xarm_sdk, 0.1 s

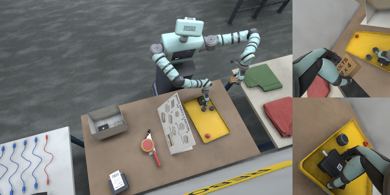R 419 166 24, -7 -14 -99, 98 15 -9, 76, tips 12 -5 104, 18 84 105, 3 83 105. L 423 320 353, -17 2 -99, -98 13 17, 39, tips 13 -12 104, 17 -64 105, 3 -64 105. Base. Camera 974 -445 1480, -43 6 -90, 18 98 -2
right.set_servo_cartesian([419.3, 165.7, 23.6, -174.6, 7.1, 99.4])
right.set_gripper_position(799)
right.move_thumb(12.3, -4.9, 104.2)
right.move_index(18.0, 83.6, 105.3)
right.move_middle(2.9, 83.4, 104.9)
left.set_servo_cartesian([423.1, 320.0, 353.0, 170.2, 0.0, -97.3])
left.set_gripper_position(414)
left.move_thumb(12.5, -11.9, 104.3)
left.move_index(17.3, -63.8, 105.4)
left.move_middle(3.4, -63.8, 105.4)
base.move(0.0, 0.0, 0.0)

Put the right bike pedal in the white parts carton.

right.set_servo_cartesian([419.2, 165.7, 20.5, -174.8, 7.0, 99.4])
right.set_gripper_position(796)
right.move_thumb(12.5, -4.6, 104.2)
right.move_index(17.9, 83.1, 105.3)
right.move_middle(3.0, 83.0, 104.9)
left.set_servo_cartesian([422.7, 320.1, 353.4, 170.2, -0.1, -97.3])
left.set_gripper_position(259)
left.move_thumb(13.2, -31.8, 100.3)
left.move_index(17.8, -51.2, 102.3)
left.move_middle(3.6, -55.3, 103.3)
